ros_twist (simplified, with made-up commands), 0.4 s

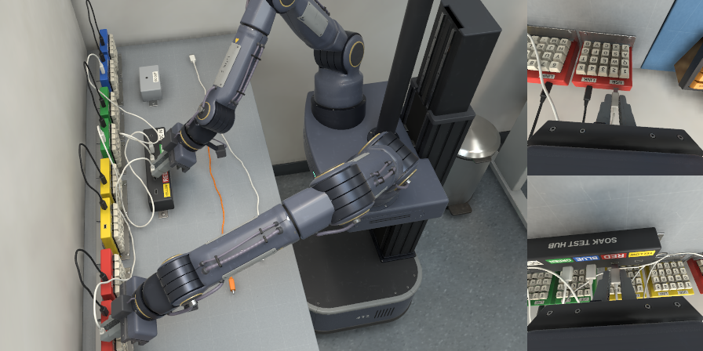R 591 47 78, 71 0 -71, 0 100 0, 16. L 704 474 137, 71 -1 -71, 1 100 -1, 12. Base. Camera 493 912 1123, -12 -60 -79, -98 19 0

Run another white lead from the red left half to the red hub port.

right_twist: {linear: {x: 0.000, y: 0.000, z: -0.036}, angular: {x: -0.01, y: 0.01, z: 0.00}}
right_gripper: {position: 0.000}
left_twist: {linear: {x: 0.000, y: 0.000, z: -0.032}, angular: {x: 0.00, y: 0.01, z: 0.01}}
left_gripper: {position: 0.000}
cmd_vel: {linear: {x: 0.000, y: 0.000}, angular: {z: 0.000}}
